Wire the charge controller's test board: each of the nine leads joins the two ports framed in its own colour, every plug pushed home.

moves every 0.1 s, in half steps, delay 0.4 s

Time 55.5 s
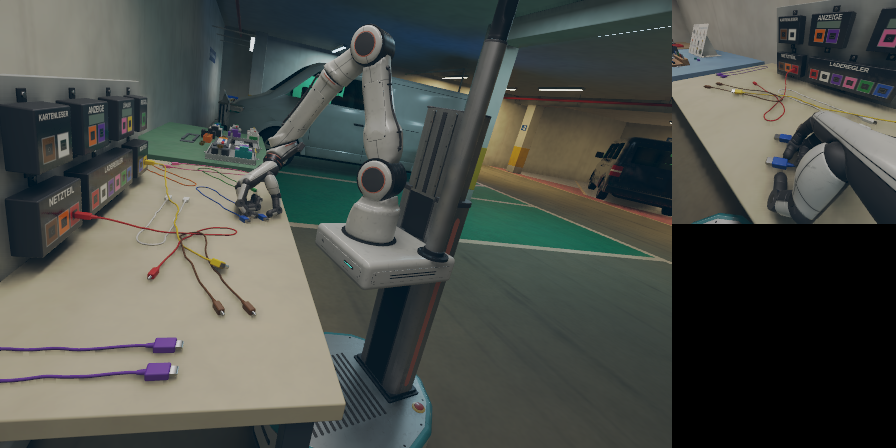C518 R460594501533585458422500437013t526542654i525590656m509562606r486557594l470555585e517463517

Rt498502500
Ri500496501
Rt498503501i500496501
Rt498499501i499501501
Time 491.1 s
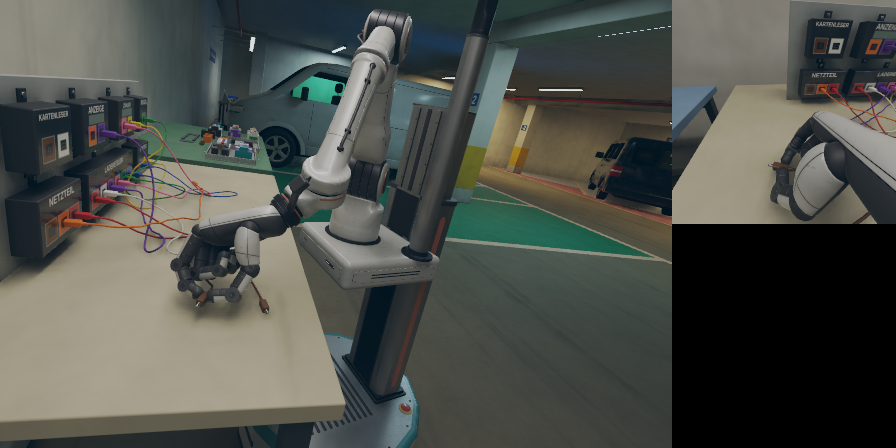C518 R460588376489585448402499519000t526551654i526579656m509564588r486561579l469560572e521462476

R423490532509546511500t501518491i502482490
R422494531507546510500t502519491i502481489
R420496529506548508500
R423498526503548506500
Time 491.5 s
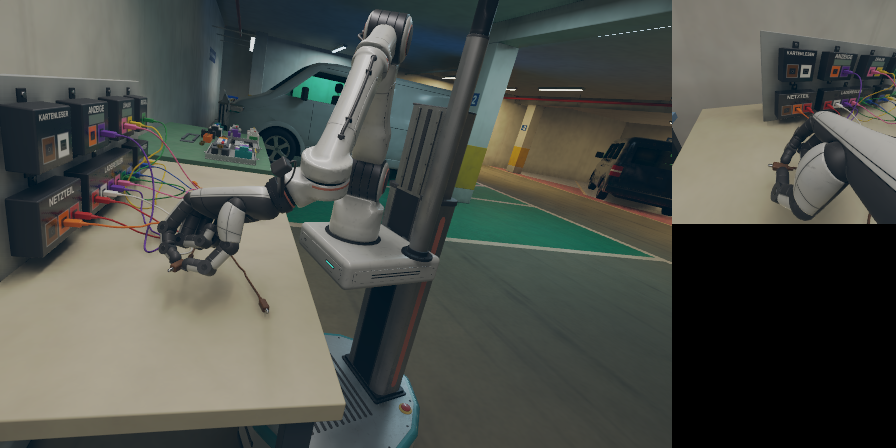C518 R446579382466584458411486544000t525552654i527579657m509564588r486561579l469560571e520463472

R423500524502548504500
R424502522500546503500
R426504521497546503500
R428506515494542503500
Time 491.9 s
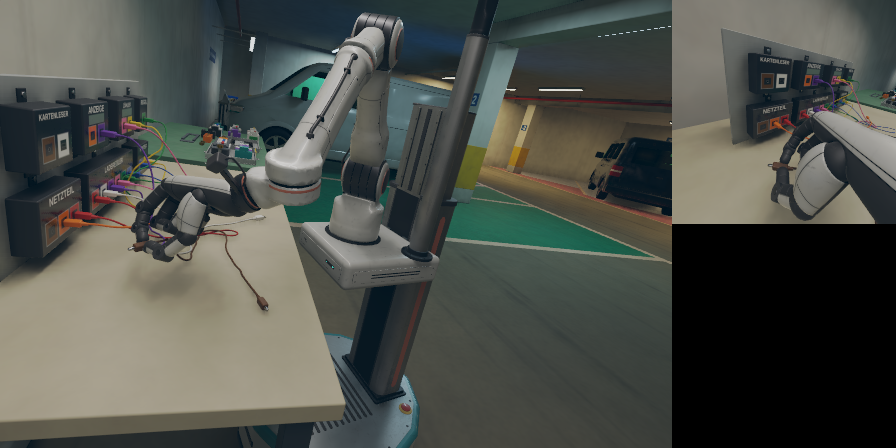C518 R428577390450584478433478570000t525552655i527579657m509564589r485561579l469560572e514469460

R441506507493534502500
R458506504494524500500
R475504501496514502500
R487500502497506503500
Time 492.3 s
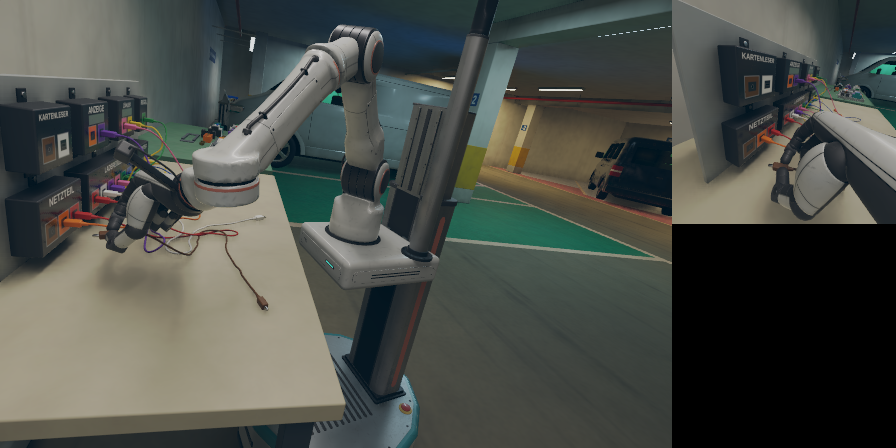C518 R409577395444583499466478591000t525552655i527579657m509564589r485561579l469560572e500482445

R496498502499502501500
Rt503518490i503482489
Rt502514493i502486492m500501499r500501499
Rt502509496i501491495l500500499
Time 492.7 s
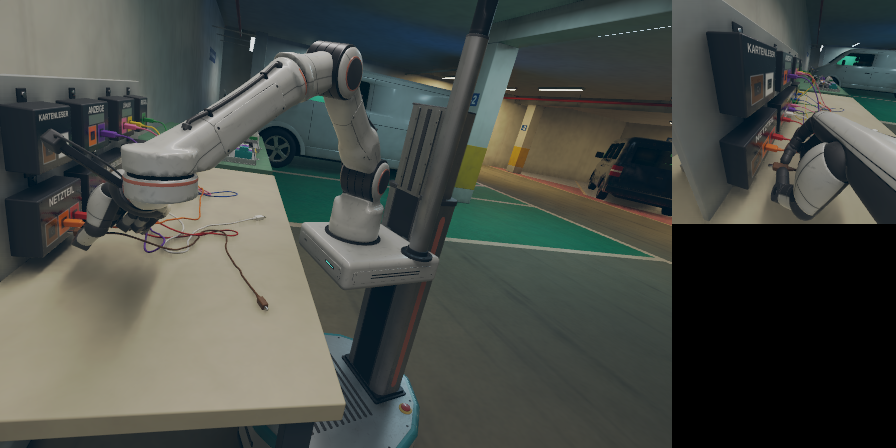C518 R401579396444583506481481596000t525552655i527579657m509564589r485561579l469560572e494489441

hold
Rt501509496l501500500
Rm500499501l501500501
hold
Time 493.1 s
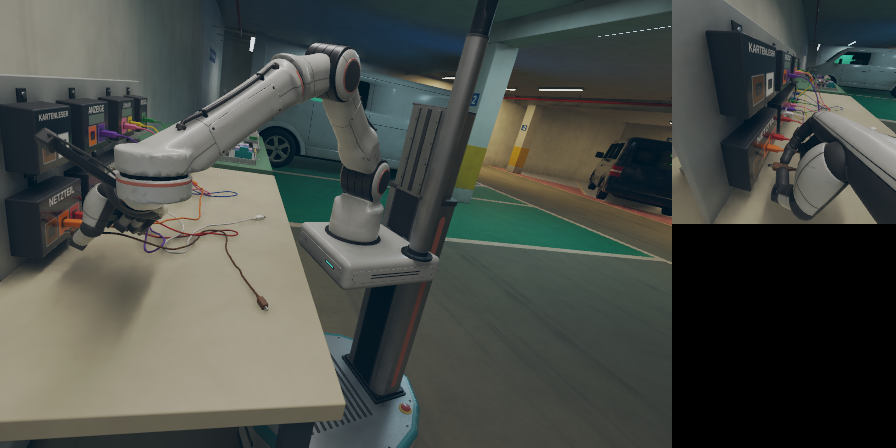C518 R400579396444583506482481597000t525552655i527579657m509564588r485561579l469560572e494489441

R500498503
R497498503
R492500500500504500500
R489502498500506500500
